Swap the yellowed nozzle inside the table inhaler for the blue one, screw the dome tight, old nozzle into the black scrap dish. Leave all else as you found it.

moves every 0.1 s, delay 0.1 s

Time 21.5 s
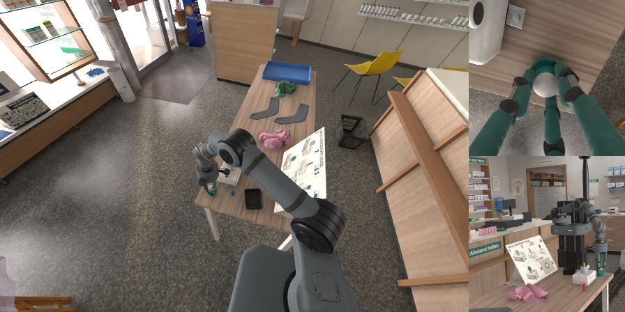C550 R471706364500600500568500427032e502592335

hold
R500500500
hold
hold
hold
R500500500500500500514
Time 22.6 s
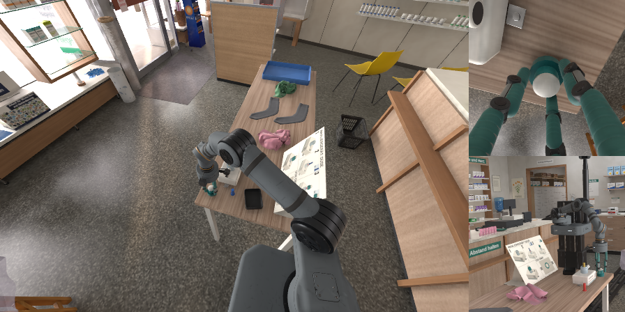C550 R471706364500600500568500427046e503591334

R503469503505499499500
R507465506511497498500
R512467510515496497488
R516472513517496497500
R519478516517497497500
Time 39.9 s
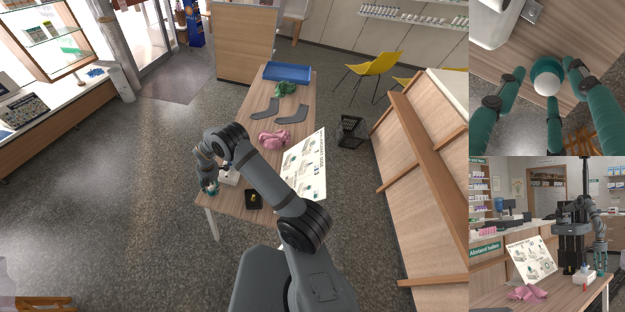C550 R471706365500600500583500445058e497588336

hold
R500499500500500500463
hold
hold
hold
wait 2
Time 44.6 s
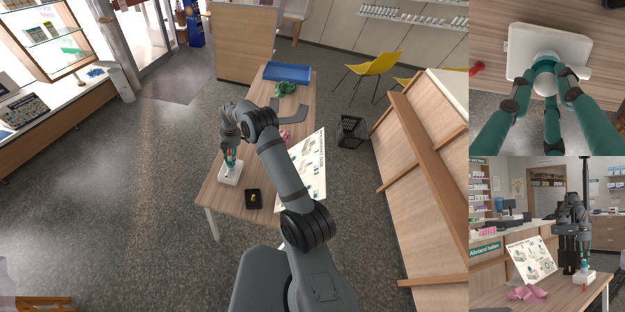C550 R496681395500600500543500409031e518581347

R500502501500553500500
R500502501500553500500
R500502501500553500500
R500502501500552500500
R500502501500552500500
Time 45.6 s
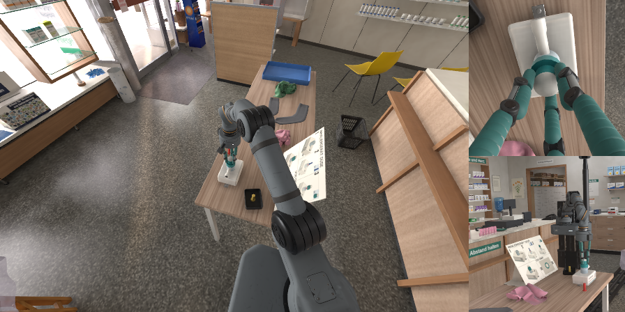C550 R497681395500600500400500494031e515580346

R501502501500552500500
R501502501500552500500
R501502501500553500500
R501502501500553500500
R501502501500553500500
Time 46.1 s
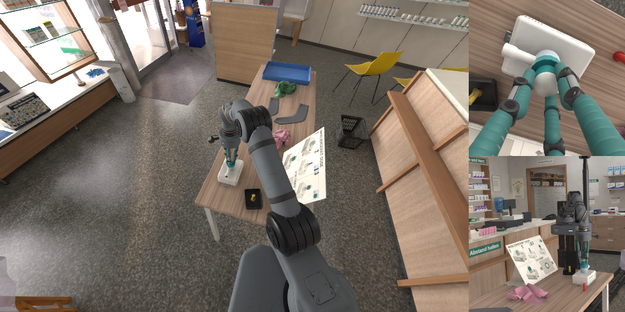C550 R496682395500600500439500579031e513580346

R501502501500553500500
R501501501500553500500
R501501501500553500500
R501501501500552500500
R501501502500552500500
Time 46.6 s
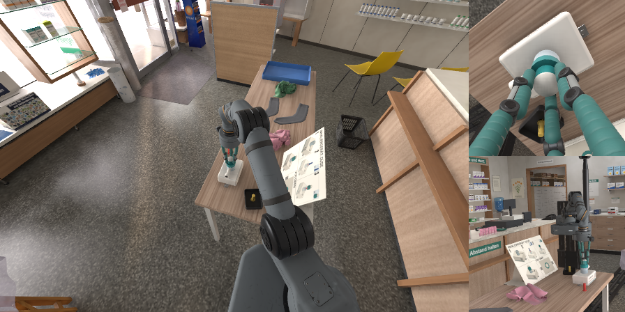C550 R497682395500600500532500595031e512580345

R501501502500551500500
R501501502500547500500
R501501502500541500500
R501501502500525500500
hold
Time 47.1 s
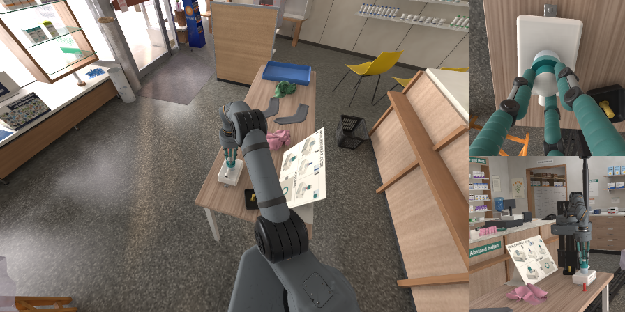C550 R497682395500600500590500543031e511581345

hold
hold
R500500501500500500500
hold
hold
hold
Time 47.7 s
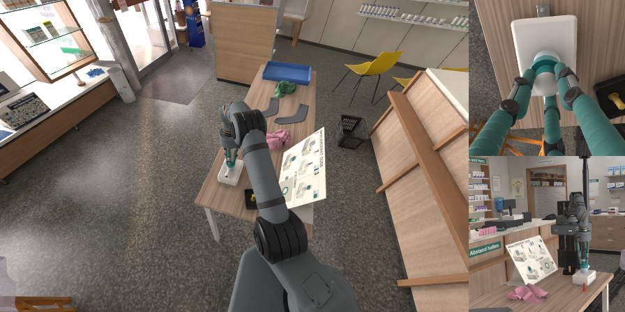C550 R497682395500600500594500535031e510581344

R500500500500500500500
hold
hold
hold
R500500500500500500511
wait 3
R500500500500495500500
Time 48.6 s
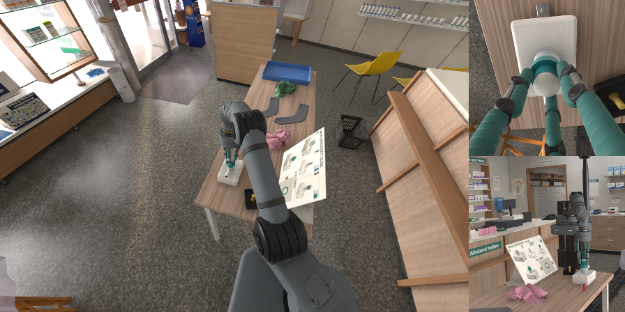C550 R497682395500600500594500535043e510581344

R500501501500481500500
R500501501500466500500
R501500501500455500500
R501500500500448500500
R500500500500446500500
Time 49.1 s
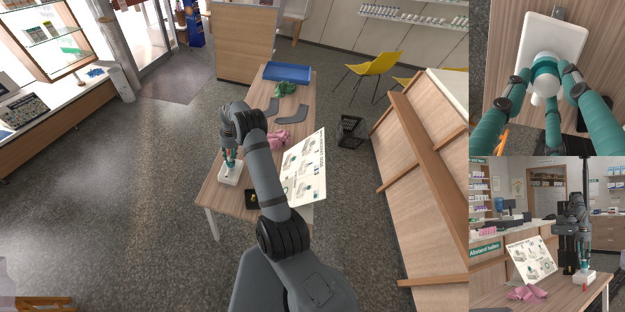C550 R497682395500600500562500579043e512581345

R500500500500445501500
R500500500500445501500
R500500500500445500500
R500500500500445500500
R500500500500445500500
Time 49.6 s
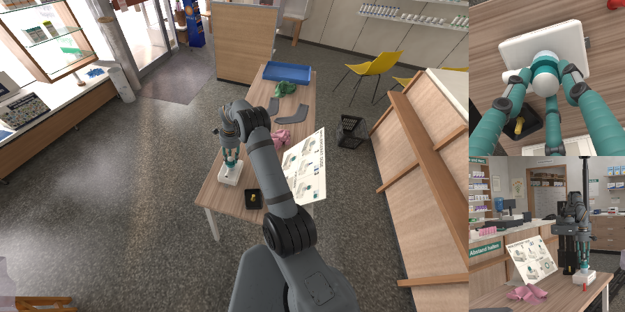C550 R496682395501600500464500593043e513580346

R500499500500445500500
R500499500500445500500
R500500500499445500500
R500500500499445500500
R500500500500445501500
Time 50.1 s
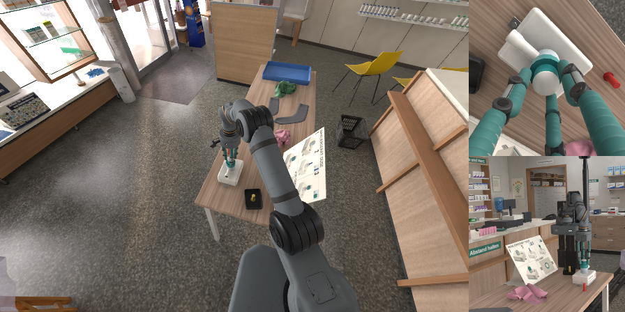C550 R497682395501600500401501517043e515580347

R500500500500445501500
R500500499500444500500
R500500500500446500500
R500500500500450500500
R500500500499458500500
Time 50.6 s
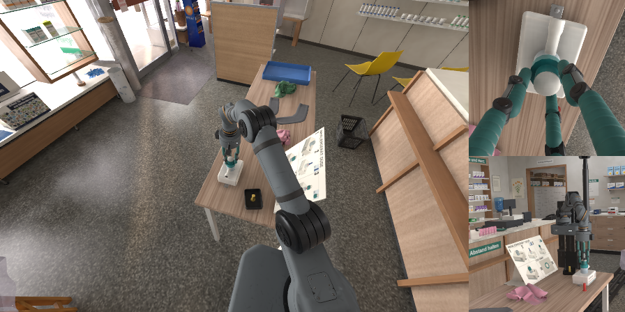C550 R497682395500600501434501425043e518580347

R500500500499476500500
R499500500500492500500
hold
R500500500500500500478
hold
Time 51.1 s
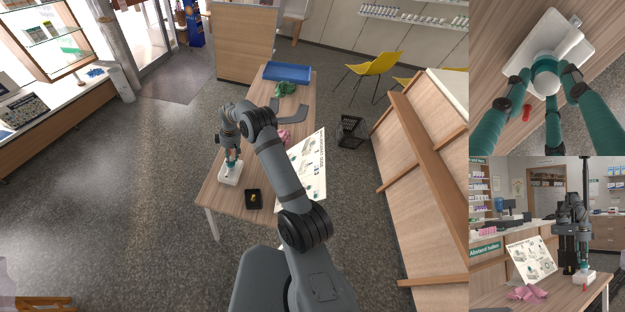C550 R496682395500600500459500409043e518581347

hold
hold
hold
hold
hold
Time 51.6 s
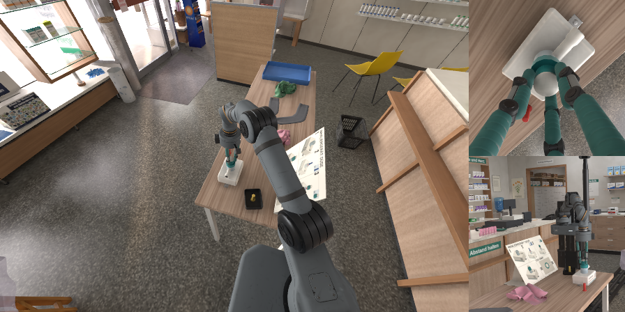C550 R496682395500600500459500409033e518581347

hold
R500500501500504500500
R500500501500518500500
R500500501500533500500
R500500501500544500500
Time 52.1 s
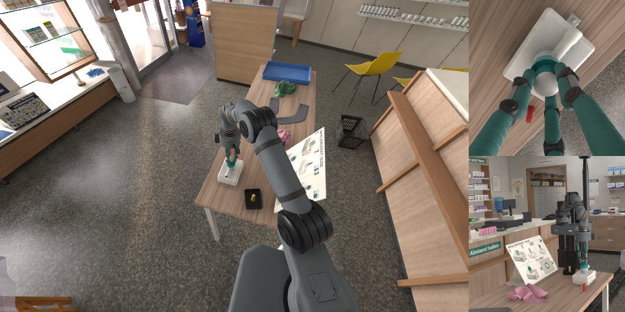C550 R496682395500600500444500417032e517581347

R500500501500551500500
R500500501500554500500
R500500501500555500500
R500500501500555500500
R500500501500555500500
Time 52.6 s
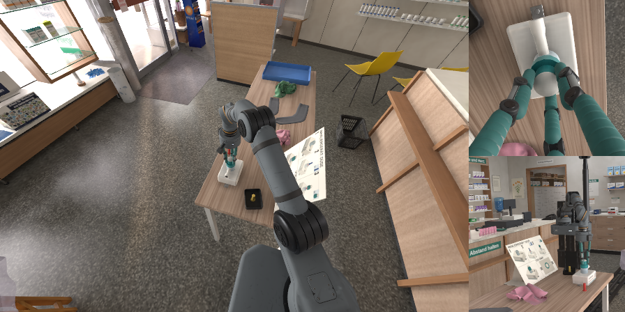C550 R496682395500600500400500498032e516580347

R500500501500555500500
R500500501500555500500
R500500501500555500500
R500500501500555500500
R500500501500555500500
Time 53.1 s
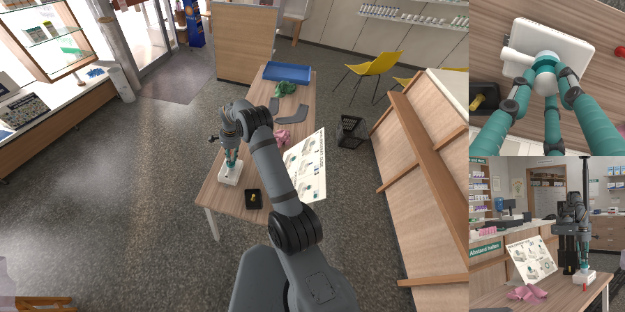C550 R497682395500600500445500584032e514580346

R500500501500555500500
R500500502500555500500
R500500502500555500500
R500500502500554500500
R500500502500552500500
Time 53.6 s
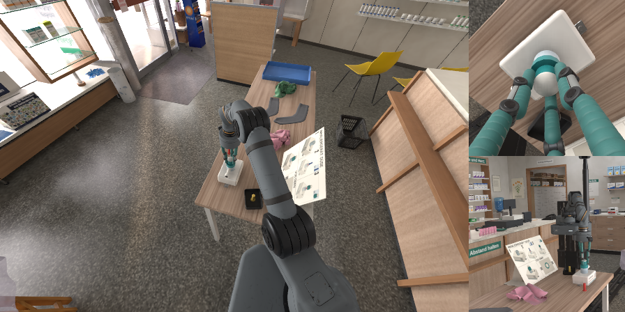C550 R496682395500600500542500591032e512580346

R501500502500546500500
R501500502500538500500
R501500502500529500500
R501500502500520500500
R501500502500512500500
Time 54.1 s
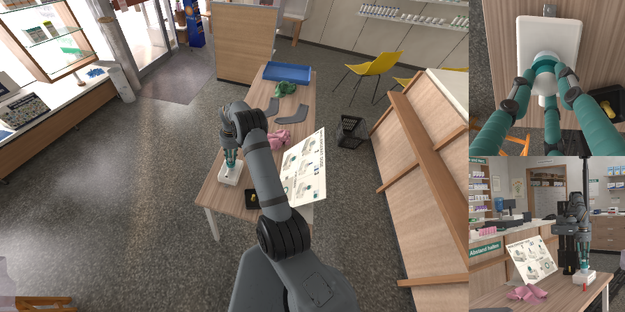C550 R497682395500600500590500544032e511581345

R501500502500507500500
hold
hold
R500500501500500500500
hold
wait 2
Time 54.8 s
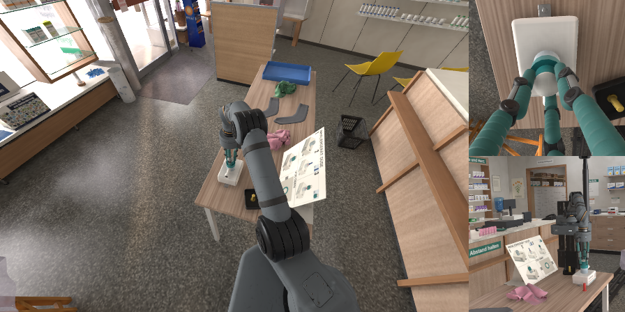C550 R496682395500600500592500538031e511581345

R500500500
hold
hold
hold
R500500500500500500514
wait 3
R500500500500500500540
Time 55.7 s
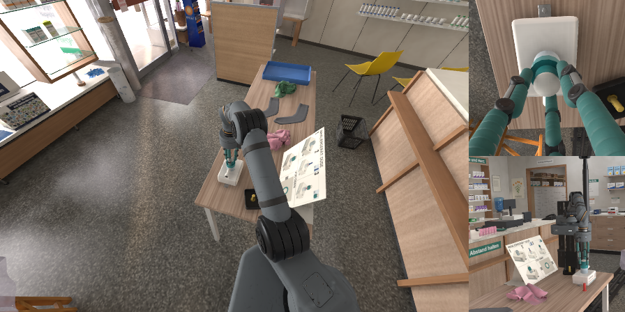C550 R496682395500600500592500538046e511581345

R500490501500502501540
R500475501500502503540
R501469501500501508540
R502472499500500514540
R504477500500500517540
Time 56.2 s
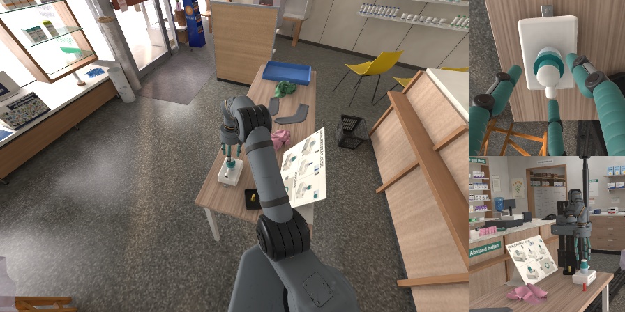C550 R497673395492600500593507536078e517573342

R505480501500500518540
R505481500500500519536
R506481500500500519500
R507481500501500519500
R508481500500500518500
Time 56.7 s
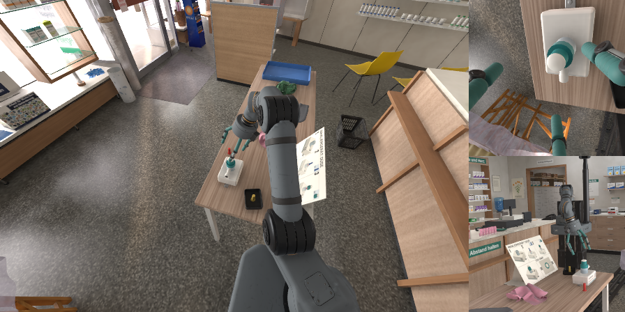C550 R499662395460592501585537537123e533567341

R509482500500500516500
R508484500500500514500
R505490500500500509500
R502496500500500504500
hold
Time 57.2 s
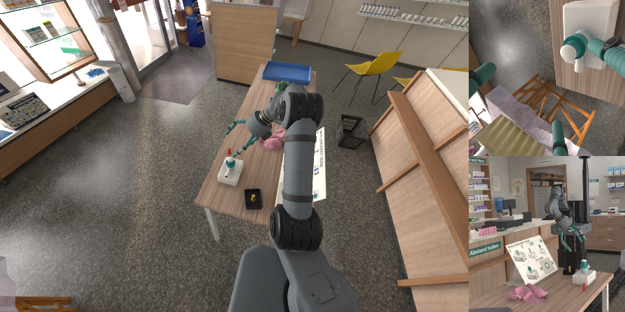C550 R503654395440580503575555537128e542566342

hold
hold
R501500500
hold
R501501500
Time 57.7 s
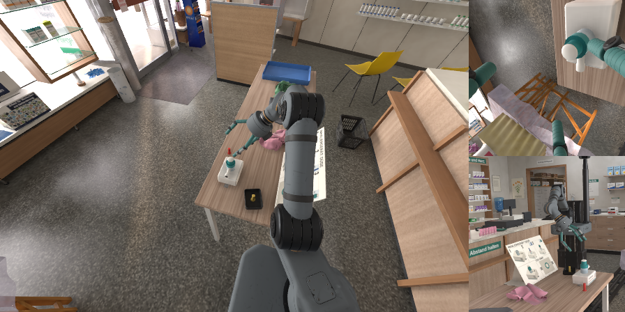C550 R503654395440580502574555537128e543566342

hold
hold
hold
hold
hold
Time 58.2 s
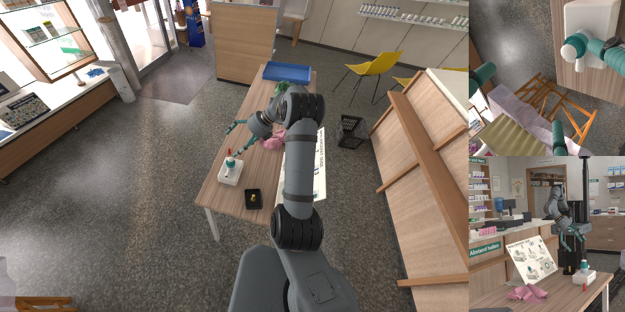C550 R503654395440580502575555537128e543566342

hold
hold
hold
hold
hold
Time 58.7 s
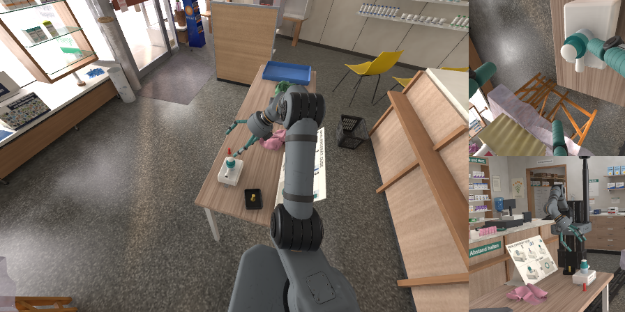C550 R503654395440580502575555537128e543566342

done
